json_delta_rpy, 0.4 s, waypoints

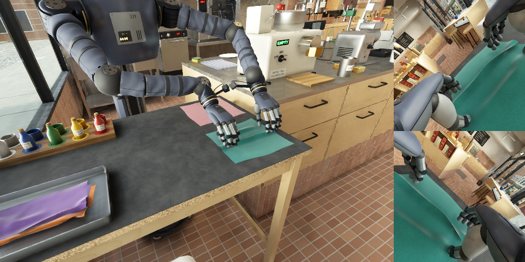R 577 112 22, 18 -4 -98, 98 -6 19, 59, tips 15 11 124, 21 84 125, 4 84 125, -13 85 122, -28 87 110. L 607 289 22, 19 -4 -98, -89 42 -19, 59, tips 14 -10 124, 21 -84 125, 4 -84 125, -13 -85 122, -28 -87 109. Base. Camera 1002 -326 422, -70 50 -51, 61 79 -6

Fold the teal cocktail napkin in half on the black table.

{"right": {"position": {"x": -12.5, "y": 3.4, "z": -2.8}, "rotation": {"roll": 0.0, "pitch": 1.0, "yaw": 0.0}, "grip": 0.63, "thumb": {"thumb_x": 0.9, "thumb_y": -2.8, "thumb_z": -0.1}, "index": {"index_x": 0.0, "index_y": 0.2, "index_z": 0.0}, "middle": {"middle_x": 0.0, "middle_y": 0.2, "middle_z": 0.0}, "ring": {"ring_x": 0.0, "ring_y": 0.2, "ring_z": 0.0}, "little": {"little_x": 0.1, "little_y": 0.0, "little_z": 0.0}}, "left": {"position": {"x": -7.0, "y": 1.7, "z": -2.6}, "rotation": {"roll": 0.0, "pitch": 1.0, "yaw": 0.0}, "grip": 0.64, "thumb": {"thumb_x": 1.9, "thumb_y": 2.1, "thumb_z": -0.1}, "index": {"index_x": 0.0, "index_y": -0.2, "index_z": 0.0}, "middle": {"middle_x": 0.0, "middle_y": -0.2, "middle_z": 0.0}, "ring": {"ring_x": 0.0, "ring_y": -0.2, "ring_z": 0.0}, "little": {"little_x": -0.4, "little_y": 0.7, "little_z": 0.0}}, "base": {"forward": -0.1, "left": 0.0, "turn_left": 0.0}}
